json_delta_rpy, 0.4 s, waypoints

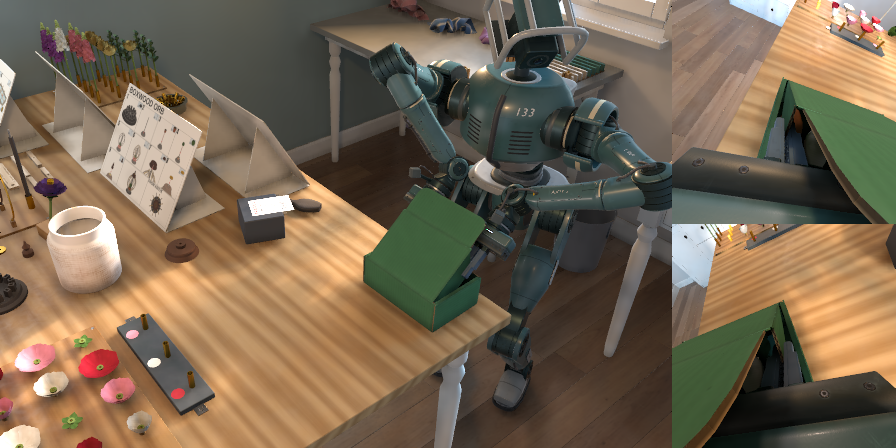R 433 -81 108, 75 -20 -63, -33 -94 -10, 3. L 479 112 111, 76 -19 -62, -17 -98 9, 2. Base. Camera 1647 609 1109, -66 -49 -57, -60 80 0

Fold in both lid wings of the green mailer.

{"right": {"position": {"x": -0.1, "y": 3.4, "z": -4.9}, "rotation": {"roll": -0.9, "pitch": 2.0, "yaw": 0.5}, "grip": 0.00}, "left": {"position": {"x": -3.5, "y": -5.0, "z": -3.9}, "rotation": {"roll": 0.3, "pitch": 1.5, "yaw": -1.6}, "grip": 0.38}, "base": {"forward": 0.1, "left": 0.2, "turn_left": 0.0}}
